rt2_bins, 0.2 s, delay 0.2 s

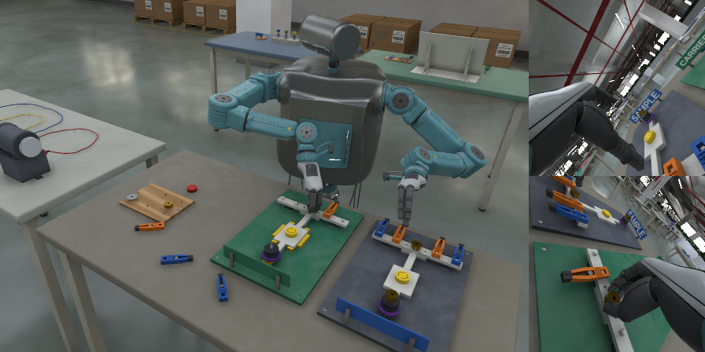R 472 28 48, 0 0 -100, 92 38 0, 17, tips 16 31 124, 25 63 126, 5 63 125. L 571 290 131, 70 8 -71, -71 19 -68, 96, tips 15 12 123, 21 -106 124, 4 -106 125. Base. Camera 1479 175 748, -82 -25 -51, -30 95 2

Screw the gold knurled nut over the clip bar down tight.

0 128 128 128 128 128 50 250 128 128 128 128 128 128 128 128 128 128 128 128 128 128 128 0 128 128 128 128 128 128 128 128 128 128 128 128
